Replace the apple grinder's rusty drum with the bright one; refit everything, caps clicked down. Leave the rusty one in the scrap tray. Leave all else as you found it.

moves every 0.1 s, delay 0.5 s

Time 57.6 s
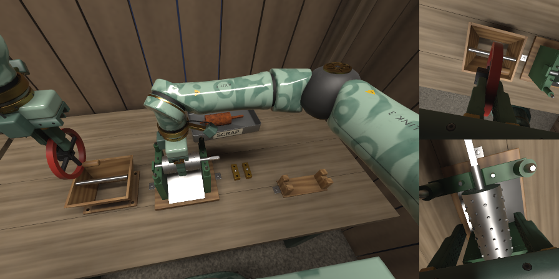C551 R480608323501600500517500401073e551545318 L419579309499600500598501518012e371523256 E492551

R549500508
R549501508
R549504508
R546510507
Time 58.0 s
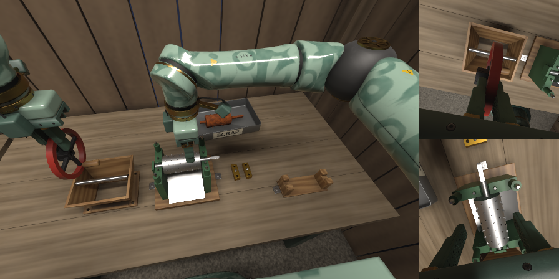C551 R491597325500600500517500401070e563538319 L419579309499600500598501518012e371524256 E492551

R536524506
R524537504500501500500
R512545502
R504546501
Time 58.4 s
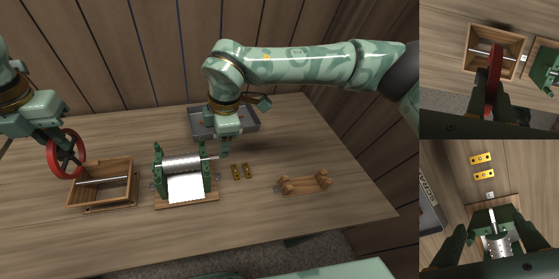C551 R512598328500600500517500401070e583537315 L419579309499600500598501518012e371524256 E492551

R500537500
R500525499
R500512499
hold
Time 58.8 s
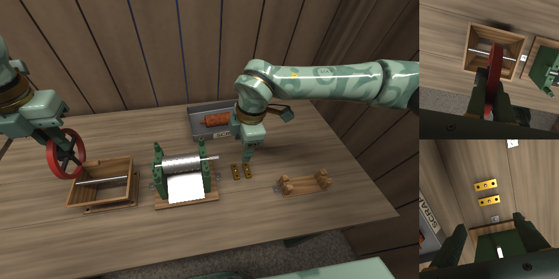C551 R524613330500600500516500401070e592545311 L419579309499600500598501518012e371523256 E492551

R500500500
hold
R500499500
hold
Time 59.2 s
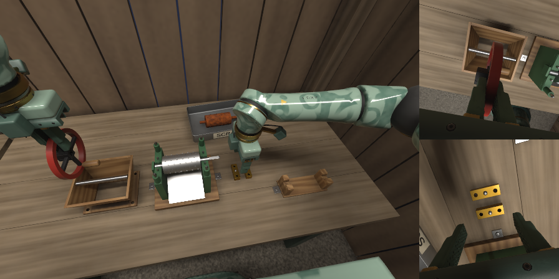C551 R524625330500600500516500401070e591552310 L419579309499600500598501518012e371523256 E492551

hold
R500499500
hold
R500499500
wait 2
R497510499
R495522498
R496531498
R497535499e491517499
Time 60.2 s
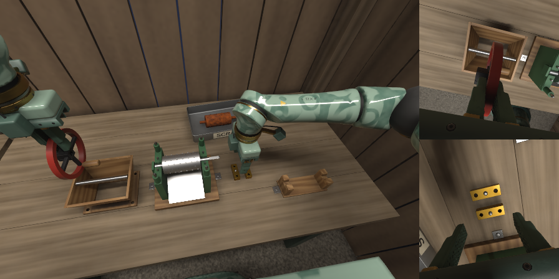C551 R524625331500600500516500401070e591552311 L419579309499600500598501518012e371523256 E492551

R499529499
R500519499
R500508499
R500502499
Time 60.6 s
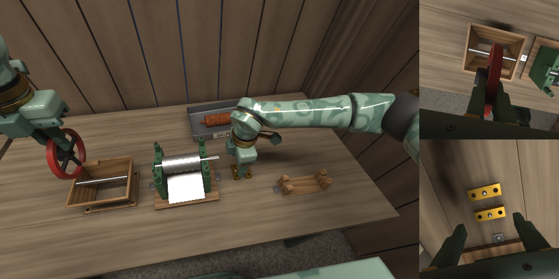C551 R522634330500600500516500401070e588557310 L419579309499600500598501518012e371523256 E492551

hold
R500499500500500500460
R500499500500500500460
R500499500500500500460
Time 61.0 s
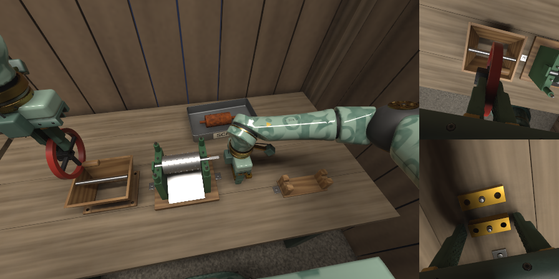C551 R522643330500600500516500401070e586561310 L419579309499600500598501518012e371523256 E492551

R500499500500500500490
R500497500500500500490
R501488499500500500490
R501476499
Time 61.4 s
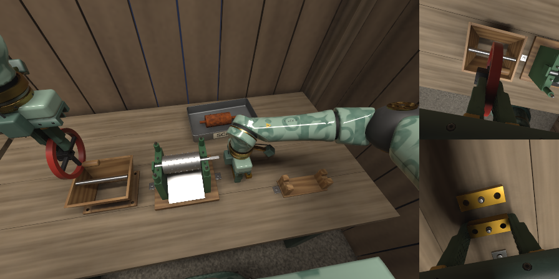C551 R522643330500600500516500401056e586561310 L419579309499600500598501518012e371523256 E492551

R500462499
R500451499
R501447499
R500447499500499500500
R497446499
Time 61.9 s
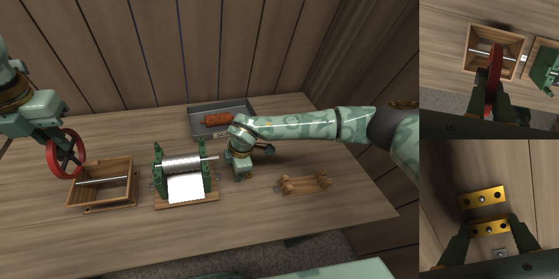C551 R522639330500600500516500401056e587558310 L419579309499600500598501518012e371523256 E492551

R491449498
R477459495
R463471492e466482513
R453485491
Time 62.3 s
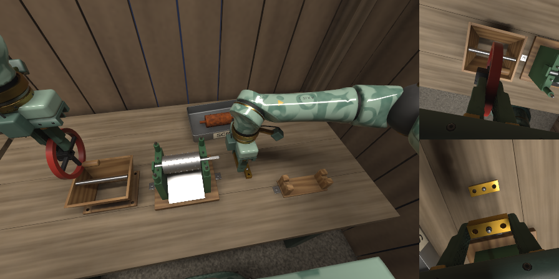C551 R522618330500600500516500401056e591547312 L419579309499600500598501518012e371523256 E492551

R449494491500500500500
R448498491
R448499491
R448500490
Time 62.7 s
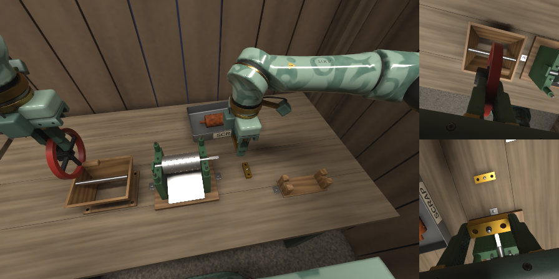C551 R515599329500600500517500401056e583537315 L419579309499600500598501518012e371523256 E492551

R448500490
R449500491500500500500
R453502491
R468509494
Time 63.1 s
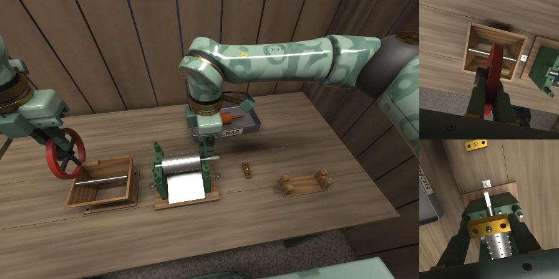C551 R492596325501600500517500401056e561536319 L419579309499600500598501518012e371523256 E492551

R484514497
R495510500
hold
hold
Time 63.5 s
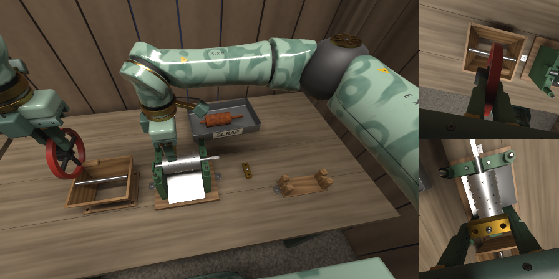C551 R470596321502600500517499401056e538537316 L419579309499600500598501518012e371523256 E492551

hold
hold
hold
hold
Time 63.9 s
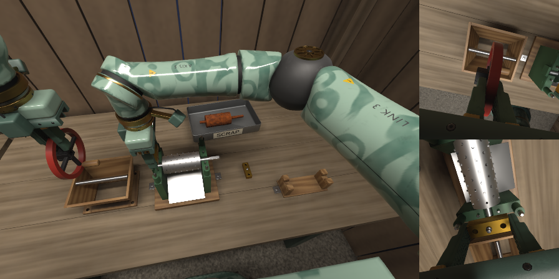C551 R463601319501600500517500401056e534540314 L419579309499600500598501518012e371523256 E492551

R501500499
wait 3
R500505500
R500512500
R500516500
R500516500
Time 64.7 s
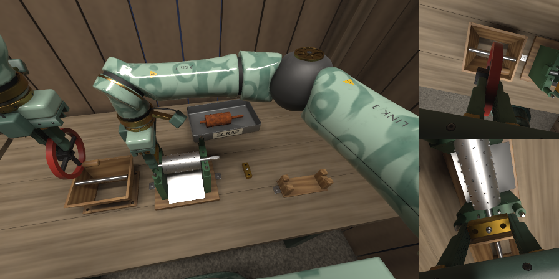C551 R463601319501600500517500401056e535540315 L419579309499600500598501518012e371523256 E492551

R500513499
R500510499
R500508499
R500508499
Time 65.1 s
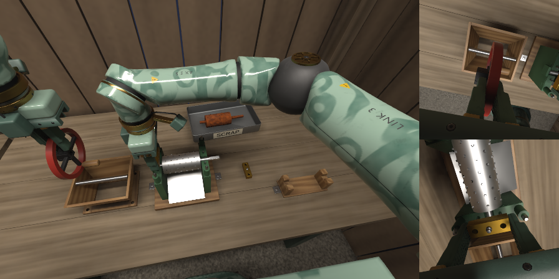C551 R463606320501600500517500401056e534543314 L419579309499600500598501518012e371523256 E492551

R500509500
R500512500
R501512500
hold
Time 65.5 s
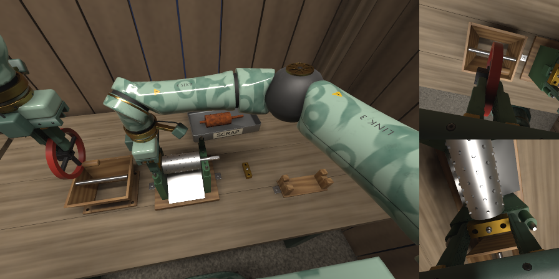C551 R463611320501600500517500401056e534546314 L419579309499600500598501518012e371523256 E492551

hold
hold
R501505500
R501499500
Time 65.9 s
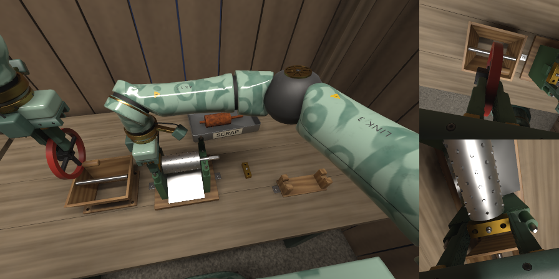C551 R462611320500600500517500401056e533547314 L419579309499600500598501518012e371524257 E492551

R501498500
hold
R500497500
hold
R500498500500500499510
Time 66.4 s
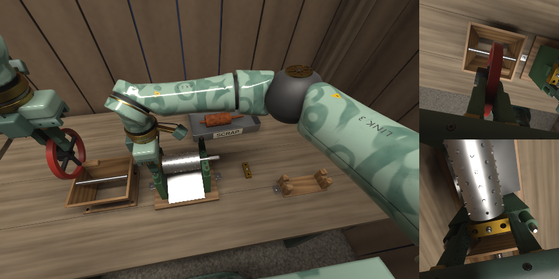C551 R463611319501600500517500401056e534546314 L419579309499600500598501518012e371523256 E492551

R501498500500500499506
hold
R500498500500500500497
R500498499
R500488499
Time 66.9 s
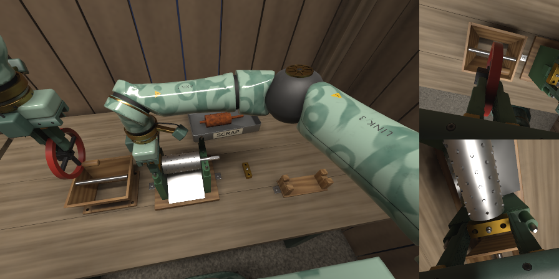C551 R463611319501600500517500401056e534546314 L419579309499600500598501518012e371523256 E492551

R502477499
R509469500
R519468502500499501511
R535480506
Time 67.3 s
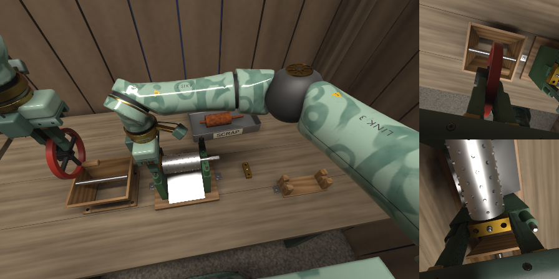C551 R463611320501600500516500401059e534546314 L419579309499600500598501518012e371523256 E492551

R548493508
R554499508
R555500508
R554501508
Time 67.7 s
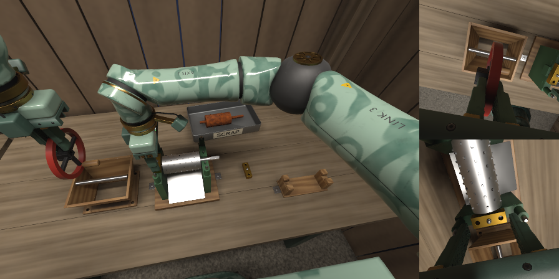C551 R466600320500600501517500401060e539538316 L419579309499600500598501518012e371523256 E492551

R554501509499501499500
R555500509
R555501508
R555503508
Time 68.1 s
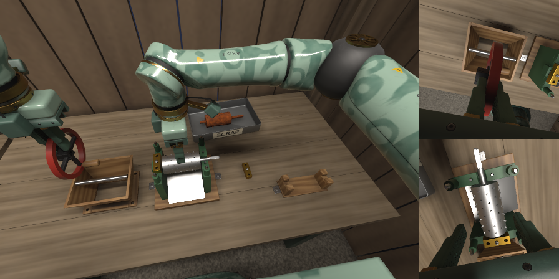C551 R486596323499600501517501402070e561537319 L419579309499600500598501518012e371523256 E492551

R553506508
R544519507500500500500
R534535506
R519546504
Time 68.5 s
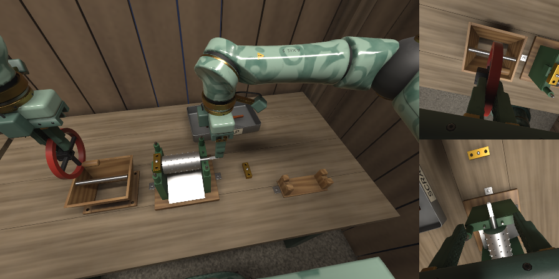C551 R510596328500600500517500401070e584536315 L419579309499600500598501518012e371523256 E492551

R507549502
R501542500
R500530499501501500500
R500515499
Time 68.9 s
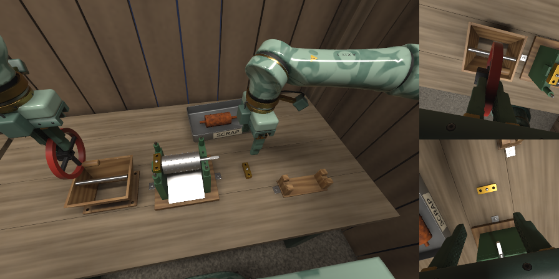C551 R531603331499600500517500401070e600540308 L419579309499600500598501518012e371523256 E492551

hold
hold
hold
hold
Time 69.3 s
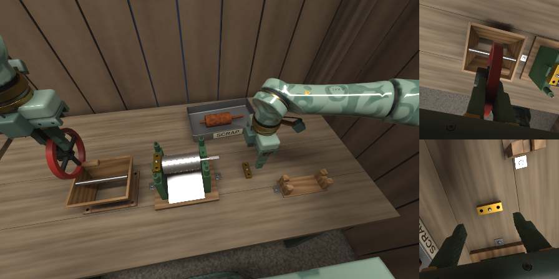C551 R534622332500600499517500401070e600549306 L419579309499600500598501518012e371523256 E492551

hold
R499499500
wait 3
R498510499
R495522498
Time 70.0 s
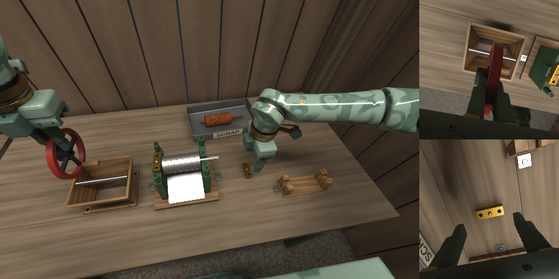C551 R534625332500600500516500401070e599550307 L419579309499600500598501518012e371523256 E492551

R495531498
R497535499
R499529500500500500500
R500519500
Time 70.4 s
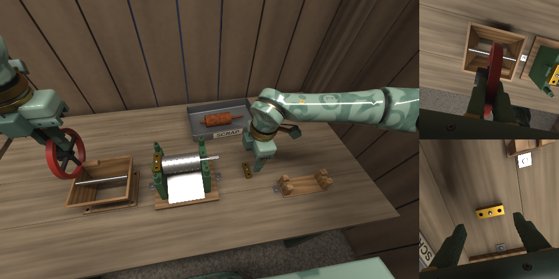C551 R534626332500600500516500401070e599551307 L419579309499600500598501518012e371523256 E492551

R501509499
hold
hold
R500499500500500500460
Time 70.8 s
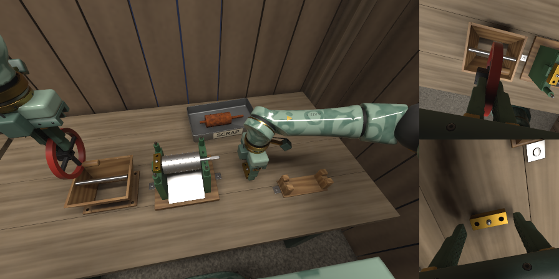C551 R532640331500600500516500401070e595559306 L419579309499600500598501518012e371523256 E492551

R500499500500500500460
R500499499500500500460
R500499499500500500490
R500497500500500500490
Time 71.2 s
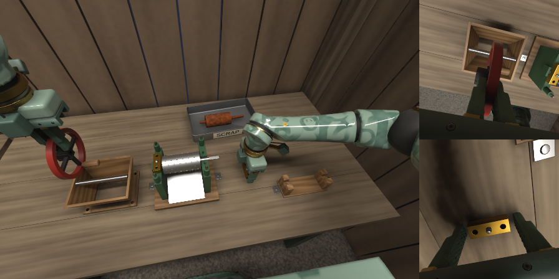C551 R532643331500600500516500401070e595560306 L419579309499600500598501518012e371523256 E492551

R500488500500500500490e501490503
R500476499
R500461499
R501450499
R501446499
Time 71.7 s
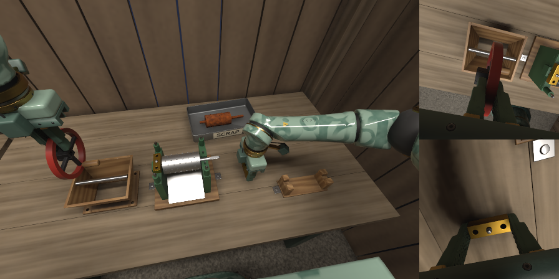C551 R532642331500600500516500401056e595560306 L419579309499600500598501518012e371523256 E492551

R500446499500499499500
R496446499
R490448498
R476458495
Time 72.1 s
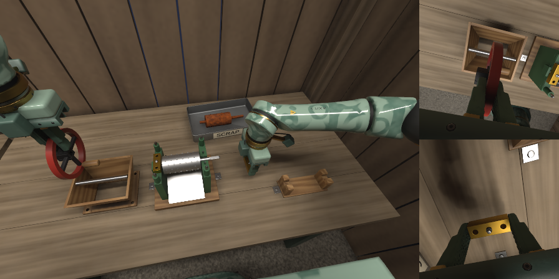C551 R532627331500600500516500401056e598551307 L419579309499600500598501518012e371523256 E492551

R462472492
R452485491
R448495491e453497517
R449500491
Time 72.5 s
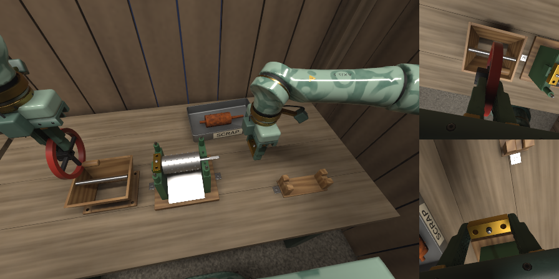C551 R530603331500600500517500401056e598539309 L419579309499600500598501518012e371523256 E492551

R453502491
R467508494
R483513497
R495510499
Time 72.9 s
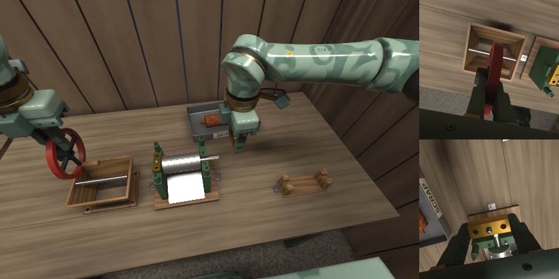C551 R511596327501600500517500401056e581536316 L419579309499600500598501518012e371523256 E492551

hold
hold
R500499499
R500500499
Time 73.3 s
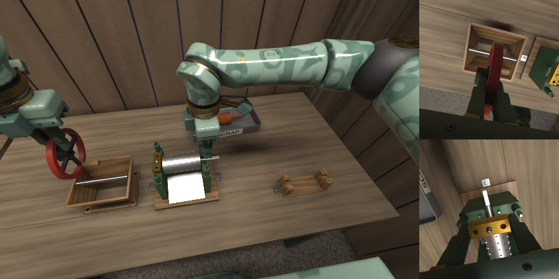C551 R496599325501600500517500401056e567538318 L419579309499600500598501518012e371523256 E492551

R500505500
R501512500499499500500
R501516500
R500517500500500500500
R500514499
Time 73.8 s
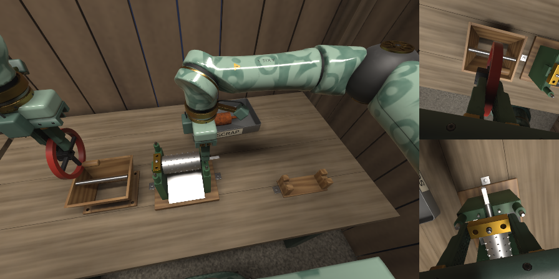C551 R495601325500600500517500401056e567539318 L419579309499600500598501518012e371523256 E492551

R500510499
R500509499
R500508500
R500509500
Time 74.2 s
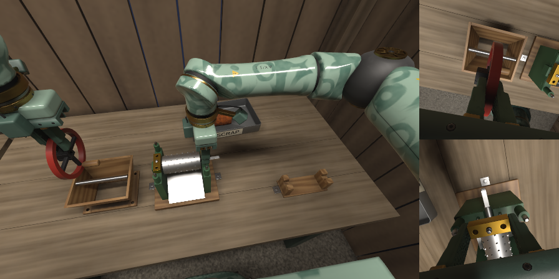C551 R496606325501600499517499402056e567543318 L419579309499600500598501518012e371523256 E492551

R501512500
hold
R500512500
hold
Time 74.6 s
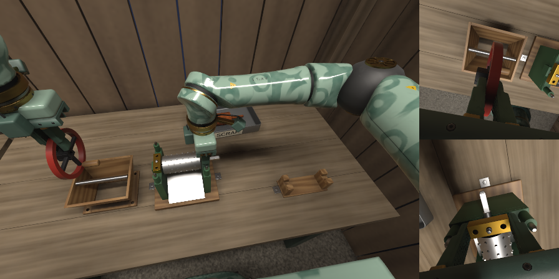C551 R495611325501600500517500401056e566546318 L419579309499600500598501518012e371523256 E492551

hold
R500505499
R500499499
R500498499
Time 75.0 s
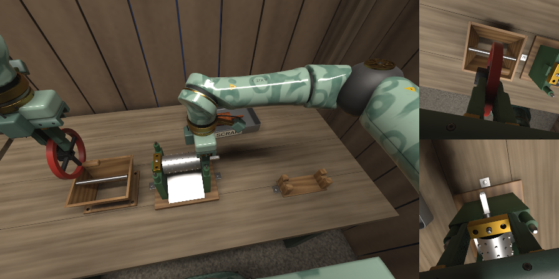C551 R495611326500600500517500401056e566546318 L419579309499600500598501518012e371524257 E492551

hold
hold
hold
R500498499500500500510
R500498499500500500506
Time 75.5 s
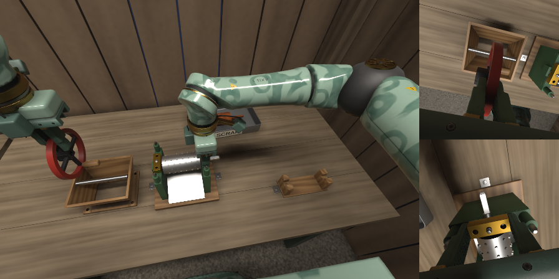C551 R496611325500600500517500401056e567546318 L419579309499600500598501518012e371523256 E492551

hold
hold
R500498500
R500488500
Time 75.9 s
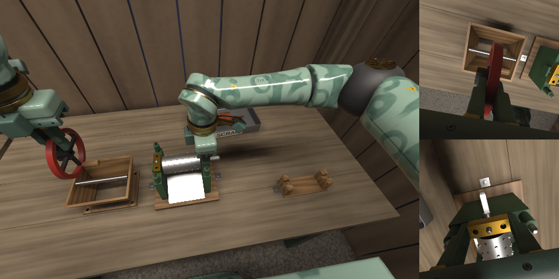C551 R496611325500600500517500401064e567546318 L419579309499600500598501518012e371523256 E492551

R501477499
R505467500500500499500
R512463501 L502499500
R528475503 L512499502
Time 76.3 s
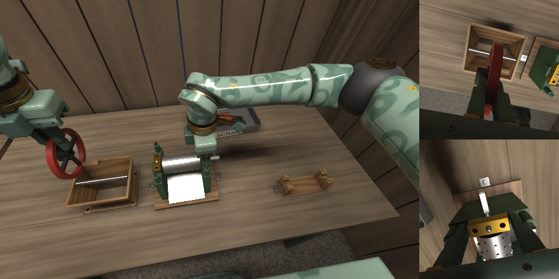C551 R495610325500600500517500401062e567545318 L419579309499600500598501518012e371523256 E492551

R544491504500500500540 L524499504501500500500
R553499504499500500540 L539499506
R555500503500500500530 L550499508502500500500
R554500502 L553499509
